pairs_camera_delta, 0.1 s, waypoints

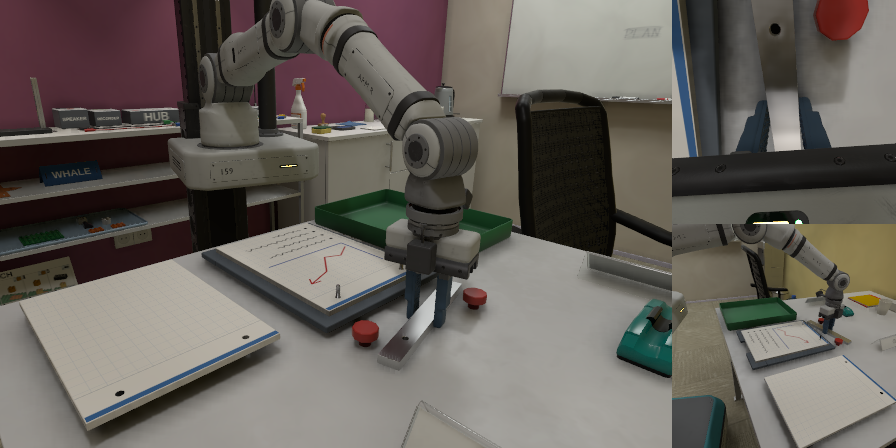R 123 121 597, 0 95 32, 85 17 -50, 27. Base. Camera 318, 1 -95 -32

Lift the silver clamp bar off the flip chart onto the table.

position x=+0 y=-1 z=+0 grip=+17 | base forward=+0 left=+0 turn_left=+0.0
